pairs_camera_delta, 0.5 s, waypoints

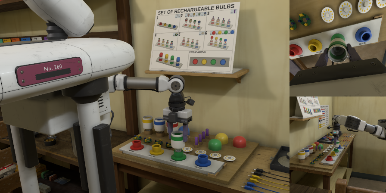R 137 168 1210, 6 97 23, 81 9 -58, 57. Base. Camera 1378, -6 -97 -23

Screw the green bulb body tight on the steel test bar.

position x=+0 y=+1 z=+0 rotation rx=+3.2 ry=+58.2 rz=+13.5 grip=-3 | base forward=+0 left=+0 turn_left=+0.0
